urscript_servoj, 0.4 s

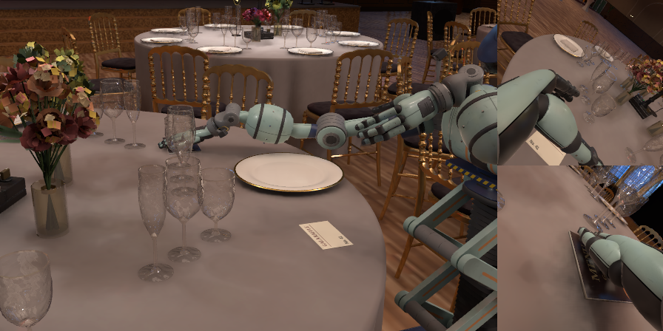R joints 67 32 -7 35 7 -54 11, 747 -608 723, 15 -19 -97, 83 -50 23, 30, tips 55 104 74, 27 144 96, 4 154 101, -18 145 96. L joints 85 36 -46 130 46 -103 140, 521 88 1030, 57 -70 -43, -73 -68 13, 96, tips 15 12 123, 21 -106 124, 4 -106 125, -13 -107 122. Torso joints 151. Camera 1178 1093 1344, -33 -88 -34, -94 35 2
servoj([1.1637, 0.5504, -0.1299, 0.6153, 0.1141, -0.9441, 0.1910]) # right
rq_move(174) # right
set_thumb([0.055, 0.104, 0.074]) # right
set_index([0.027, 0.144, 0.096]) # right
set_middle([0.004, 0.154, 0.101]) # right
set_ring([-0.018, 0.145, 0.096]) # right
servoj([1.4757, 0.6325, -0.8023, 2.2770, 0.8008, -1.8032, 2.4371]) # left
rq_move(0) # left
set_thumb([0.015, 0.012, 0.123]) # left
set_index([0.021, -0.106, 0.124]) # left
set_middle([0.004, -0.106, 0.125]) # left
set_ring([-0.013, -0.107, 0.122]) # left
set_torso([0.151])

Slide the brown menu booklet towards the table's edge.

servoj([1.1073, 0.5966, -0.1078, 0.7537, 0.1529, -1.1325, 0.1506]) # right
rq_move(179) # right
set_index([0.027, 0.144, 0.097]) # right
set_middle([0.005, 0.151, 0.105]) # right
set_ring([-0.018, 0.143, 0.099]) # right
servoj([1.4767, 0.6306, -0.8037, 2.2758, 0.7999, -1.8040, 2.4371]) # left
